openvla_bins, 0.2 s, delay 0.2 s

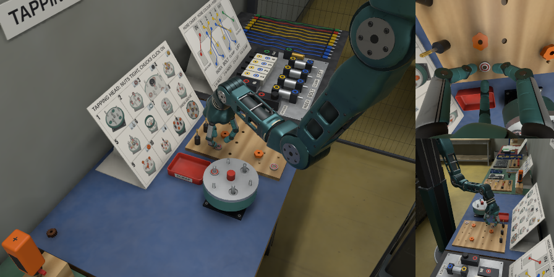R 35 0 1185, 0 74 67, 45 60 -66, 34, tips 0 -26 152, 22 13 152, -21 12 152. Base. Camera 846, -1 -73 -68

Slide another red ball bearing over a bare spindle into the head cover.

128 134 133 128 128 128 60 128 128 128 128 128 128 128 128 128 128 128 128
